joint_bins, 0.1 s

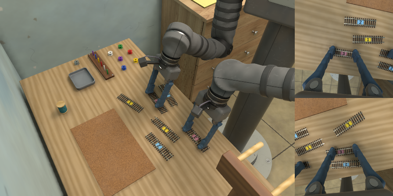R joints 2 -6 8 128 109 145 -45, 425 -297 20, 28 -14 -95, -46 -89 0, 62. L joints 84 5 -112 95 -138 75 58, 488 -93 20, 29 -11 -95, -37 -93 0, 62. Camera 923 34 732, -52 -38 -77, -58 82 -1

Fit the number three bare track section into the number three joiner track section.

128 126 125 127 132 121 130 127 128 127 128 127 128 129 129 128
